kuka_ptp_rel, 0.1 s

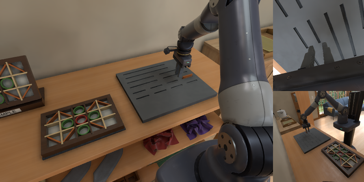R joints 22 55 69 0 56 -103, 566 -203 73, 0 0 -100, 99 -16 0, 22. Torso joints 524. Base. Camera 6 302 605, 67 -30 -68, -41 -91 0

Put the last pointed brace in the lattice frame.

PTP_REL {A1 1.70, A2 1.25, A3 -2.36, A4 0.18, A5 1.29, A6 -3.52}
